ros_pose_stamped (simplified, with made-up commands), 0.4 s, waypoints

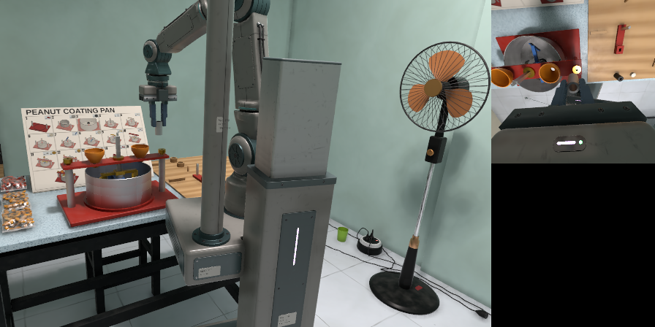R 385 209 261, 0 -1 -100, 26 -97 1, 23. Base. Camera -785 361 489, 89 -36 -29, -35 -93 7
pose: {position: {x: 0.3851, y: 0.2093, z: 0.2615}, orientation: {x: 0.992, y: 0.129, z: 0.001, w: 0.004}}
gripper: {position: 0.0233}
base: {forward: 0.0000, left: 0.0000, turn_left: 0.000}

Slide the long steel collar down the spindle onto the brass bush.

pose: {position: {x: 0.3522, y: 0.3386, z: 0.3222}, orientation: {x: 0.992, y: 0.129, z: 0.000, w: 0.002}}
gripper: {position: 0.0010}
base: {forward: 0.0000, left: 0.0001, turn_left: 0.000}
